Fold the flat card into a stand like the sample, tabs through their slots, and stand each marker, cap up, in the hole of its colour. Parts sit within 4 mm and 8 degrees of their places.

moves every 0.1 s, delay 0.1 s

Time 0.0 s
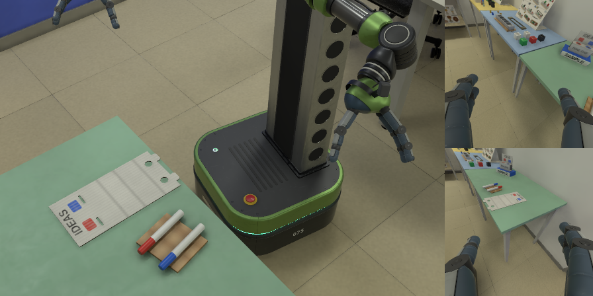C547 R414711556500550414403479488126t500425646i512574647m488574647e476666633 L572707436501556417400494495126t500575645i512426647m488426647e544669556

R501499501 L501499501
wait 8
L498501501501501500500t500499500i500501500m500501500
R504499503500502500500 L482506502505505502500t500491500i500509500m500509500
R508498505500504500500 L464511503510510504500t500488500i500512500m500512500
R511498508501506499500 L448515506514514504500t500489500i500511500m500511500
R513497509501507499500 L439516509516516504500t500489500i500511500m500511500
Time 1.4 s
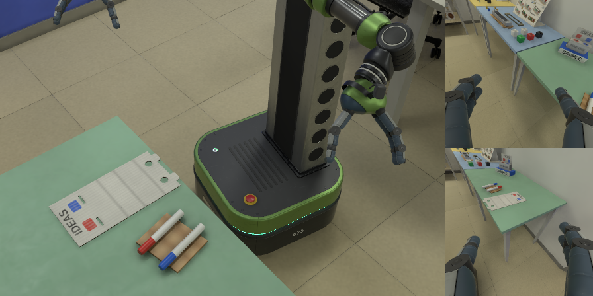C547 R415711557499550414403479489126t500425646i512574647m488574647e478667634 L568709436497559419400492498117t500568646i512434647m488434647e545669556

R514498509501507499500 L434515512516516503500t500489500i500511500m500511500
R514498509500507499500 L433514516516515502500t500489500i500511500m500511500
R513499509500507499500 L433513520515515501500t500489500i500511500m500511500
R513500509500507499500 L433513524515514500500t500489498i500511497m500511497
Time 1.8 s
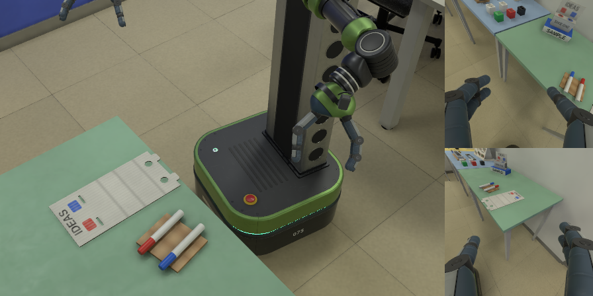C547 R418711559493551414402481496126t500425646i512574647m488574647e485668637 L548714440483571432401489513090t500554646i512447647m488447647e547669557

R513501509501507499500 L434512527514514500500t500489493i500511493m500511493
R513501509501506499500 L435511531514513499500t500488488i500512487m500512487
R513502509501506500500 L437510534513513498500t500488486i500512487m500512487
R513503509500506500500 L438509537513513497500t500489489i500511490m500511490
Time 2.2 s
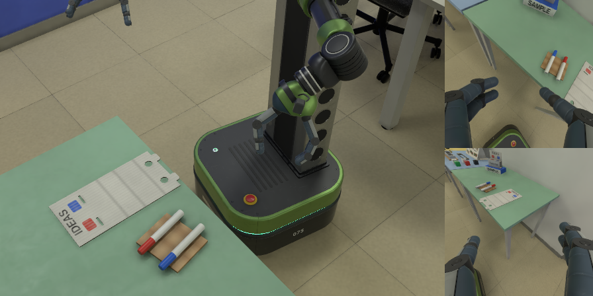C547 R422711562488552416402482503126t500425646i512574647m488574647e492669640 L527718448475581447404486525061t500540640i512462640m488462640e550669559

R513504508500507499500 L440508539512512497500t500489494i500511495m500511495
R513504508500507499500 L441508541512512497500t500500499i500499500m500499500
R513504508501507499500 L443507544511511496500t500492497i500505498m500505498
R513505508501507499500 L444507547511511496500t500499499i500501499m500501499
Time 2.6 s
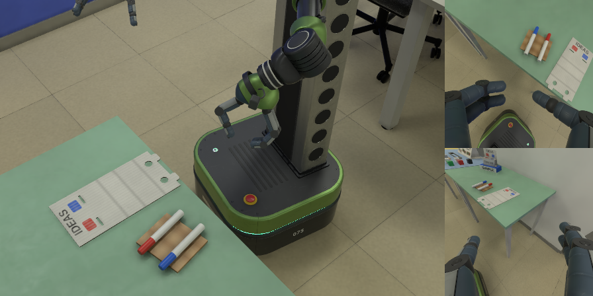C547 R426712564482553417402482510126t500425646i512574647m488574647e499670642 L508722460472588462407486535037t500528630i512474631m488474631e554669560

R513506508501507499500 L446506549510511495500t500492497i500507498m500507498
R512506508500507499500 L448505551509510495500t500498501i500503500m500503500
R512507508500507499500 L449504553509510494500t500496499
R512507508500507500500 L451504554508510494500t500502502i500499501m500499501
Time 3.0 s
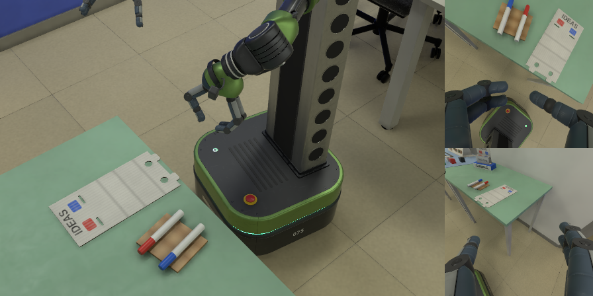C547 R429714566477554419403483517126t500425646i512574647m488574647e505670645 L491724475474593475411488544029t500523628i512477630m488477630e558669559

R512507508501507499500 L453503556508510494500t500501501i500500501m500500501
R512507507501507499500 L455503558507510494500
R511507507501507499500 L457502560507509494500
R511508507501507499500 L459502562507509494500
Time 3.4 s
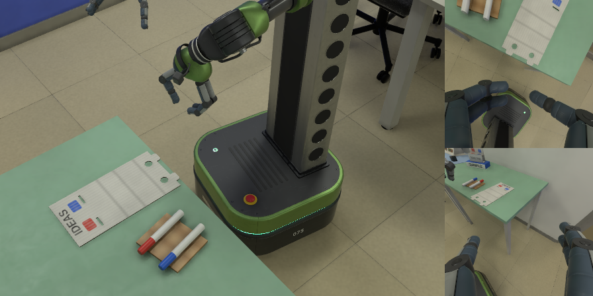C547 R432716569471555421404484524126t500425646i512574647m488574647e511669647 L476725492479597485415490552030t500524629i512477631m488477631e561669555

R511509507501506500500 L461502563506509493500
R511509507501507500500 L463501564506509493500
R511509507500507500500 L465501565505509493500
R511509507500507499500 L467500566505508493500
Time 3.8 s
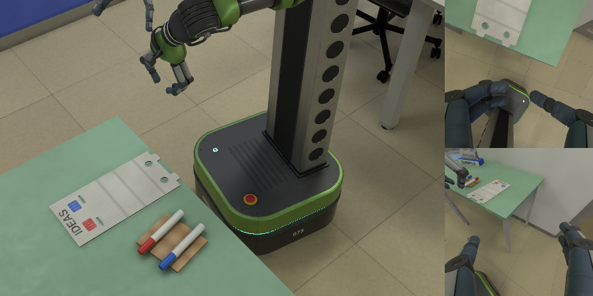C547 R435719571466556424406484531126t500425646i512574647m488574647e517668649 L464726511486599492420493559030t500524629i512477631m488477631e560669550

R510509506500507499500 L470500568504508493500
R510509506501506499500 L471499569504508493500
R509508505501506499500 L472499569503508493500
R507507504501506499500 L472498565503508494500
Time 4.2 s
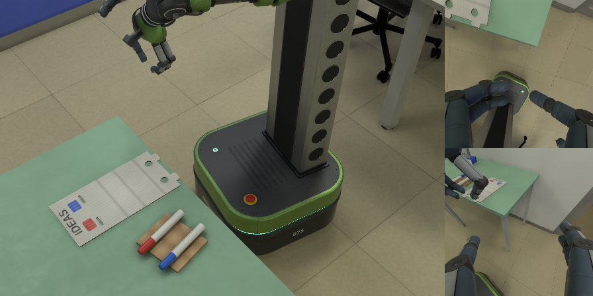C547 R438722572461556427409485538126t500425646i512574647m488574647e521667651 L454727532494600497425498566030t500524629i512477631m488477631e554670546

R505505503 L480499548502506495500
R503502502500503500500 L489499529
hold
hold
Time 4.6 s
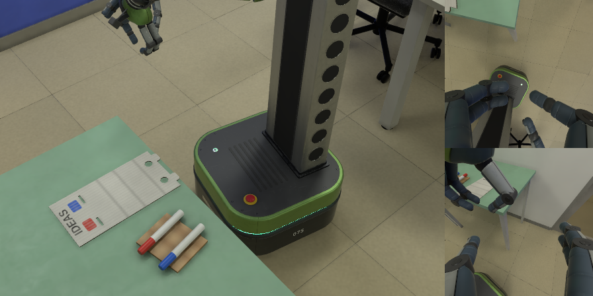C547 R440724573458557430411486542126t500425646i512574647m488574647e524666653 L447727549500600499430501571030t500524629i512477631m488477631e546670544

hold
hold
hold
L500499500
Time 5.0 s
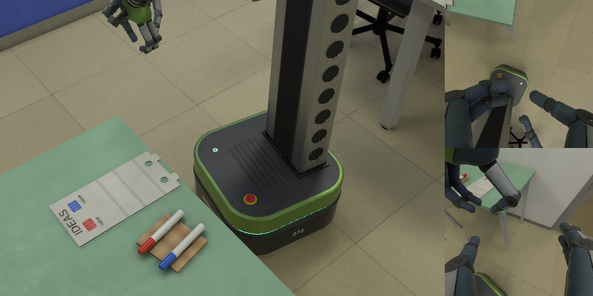C547 R440724574457557430411486543126t500425646i512574647m488574647e524666653 L447726550500600500430501571030t500524629i512477631m488477631e546670544

hold
hold
L501499500
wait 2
L501499500 B500502500
B501508499
B503518497
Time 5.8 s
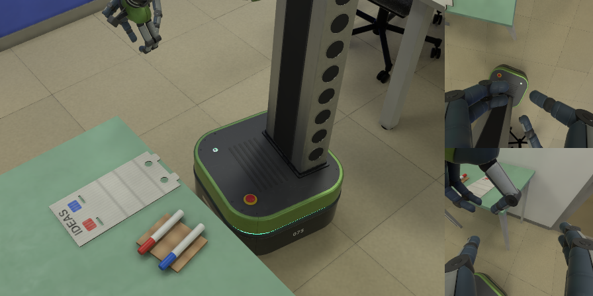C547 R440724573457557430411486543126t500425646i512574647m488574647e525666652 L447726550500600499430501571030t500524629i512477631m488477631e546670543

B505527496
B506536495
B507544494
B508552492
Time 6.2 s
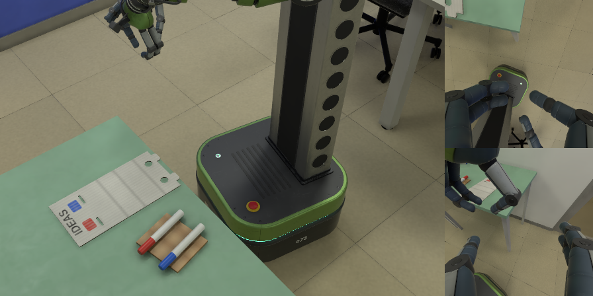C547 R443724565457557430411486544126t500425646i512574647m488574647e528666643 L450726541500600499431501572030t500524629i512477631m488477631e548670534

B509557491
B510562491
B511565491
B511568490
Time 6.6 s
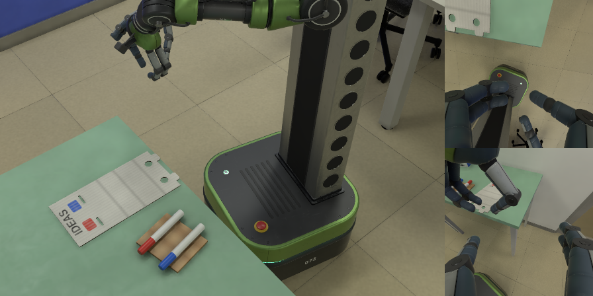C547 R450724542455557432412486546126t500425646i512574647m488574647e539666614 L457726517500600499433501574030t500524629i512477631m488477631e555670505

B511569490
B511568490
B511566490
B511564491
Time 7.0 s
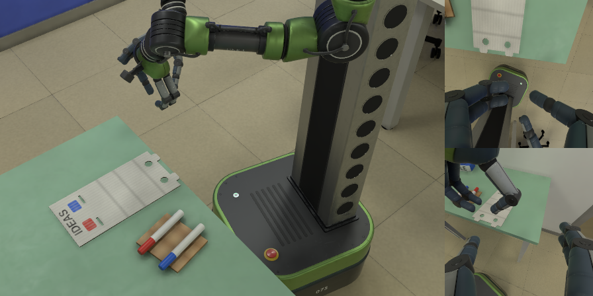C547 R457724519453557433414486548126t500425646i512574647m488574647e546666593 L462726495500600500434500576030t500524629i512477631m488477631e560670483

B510559492
B509553492
B507546493
B506539494
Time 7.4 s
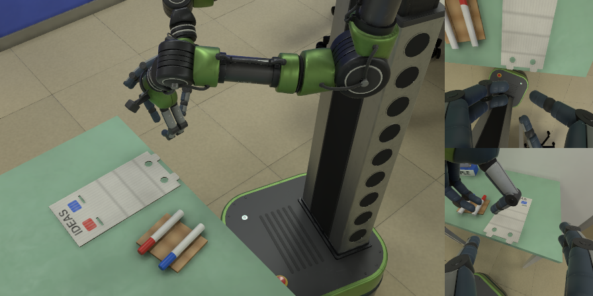C547 R462724497451557434415485551126t500425646i512574647m488574647e553666569 L467726472500600500436500577030t500524629i512477631m488477631e565670459

B505531495
B504522497
L500499503500500500500 B502512499
hold
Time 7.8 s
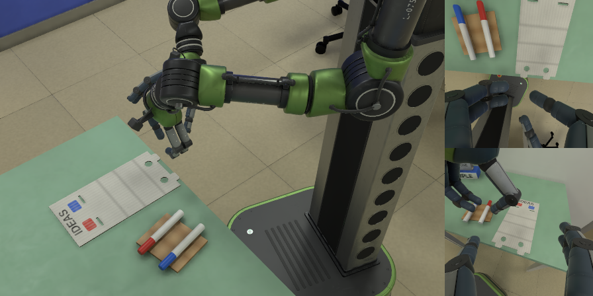C547 R465724485450557435416485552126t500425646i512574647m488574647e557666555 L470726460500600500438500578030t500524629i512477631m488477631e567670445

L500499503
hold
hold
hold
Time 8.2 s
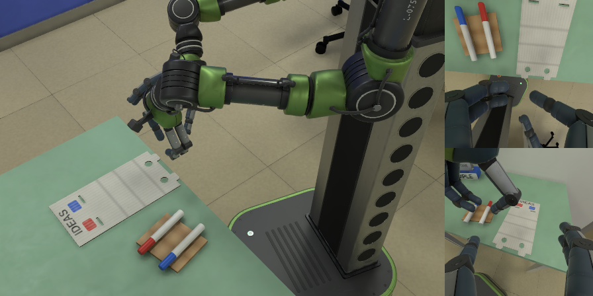C547 R465724485450557435416486552126t500425646i512574647m488574647e557666555 L470726460500600500438500578030t500524629i512477631m488477631e567670444

hold
R501501499 L501501499
R501507500e500507500 L501506500e500507500
R501515501e500516500 L501515501e500516500
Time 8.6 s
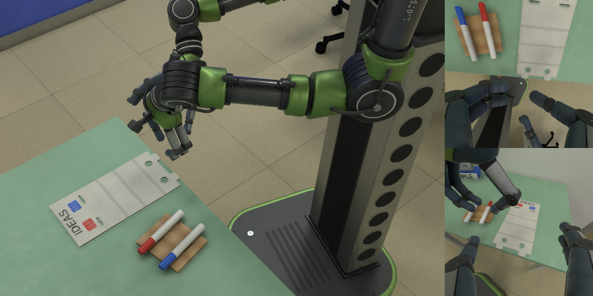C547 R465724484450557435416486552126t500425646i512574647m488574647e557666555 L470726460500600500438500578030t500524629i512477631m488477631e567670444

R501525501e500524500 L501525501e500524500
R501532501e499528500 L501533501e500528500
R501534500e499529500 L501534500e500529500
R501531500e499529500 L501531500e500529500
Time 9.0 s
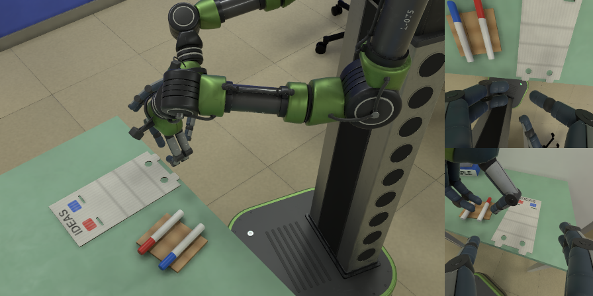C547 R465731484450557435416486552126t500425646i512574647m488574647e557672555 L470733460500600500438500578030t500524629i512477631m488477631e567675444

R501529500e500529500 L501529500e500529500
R501527500e500529500 L501527500e500529500
R501526500e501529500 L501526500e500529500
R501521500e502528501 L501521500e500529500
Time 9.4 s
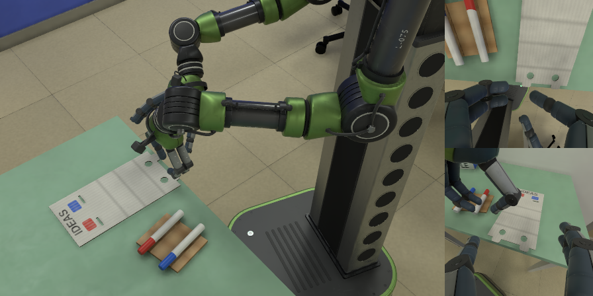C547 R465741484450557435416486552126t500425646i512574647m488574647e557681554 L470743460500600500438500578030t500524629i512477631m488477631e567684444

R501514500 L501514500e500521500
hold
hold
hold
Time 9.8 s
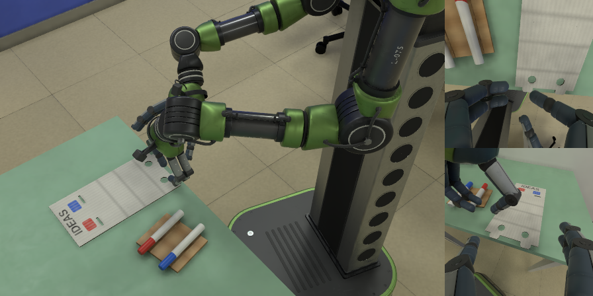C547 R465746484450557435416486552126t500425646i512574647m488574647e557688555 L470748460500600500437500578030t500524629i512477631m488477631e567692444

hold
hold
R501500501 L501511502
R500500502 L500521504
R500500503 L500531506
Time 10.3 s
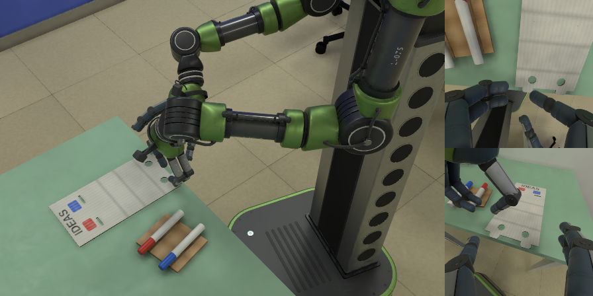C547 R465746484450557435416486552126t500425646i512574647m488574647e557688555 L470749460500600500438500578030t500524629i512477631m488477631e567692444

R500500503 L500533506
R500500503 L501529505
R500500503 L501522503
R500500504 L501517502
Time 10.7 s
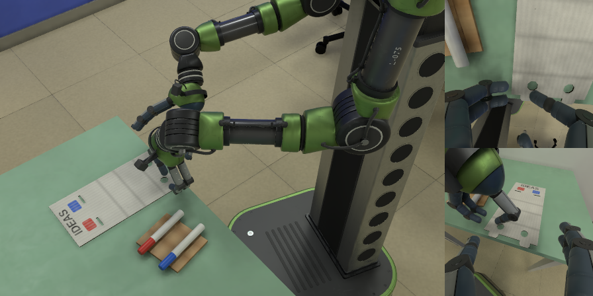C547 R465746485450557435416486552126t500425646i512574647m488574647e557688554 L470759462501600500438500578030t500524629i512477631m488477631e566692444

L501514501
L501509500
hold
R501499501
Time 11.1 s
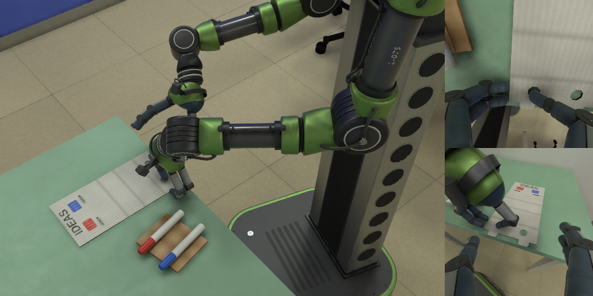C547 R465746486450557435416486552126t500425646i512574647m488574647e557688554 L469762462500600500438500578029t500523628i512477631m488477631e565692444

Lt500497501i500505500m500505500
hold
Li500505500m500505500
Lt500497501i500505500m500505500
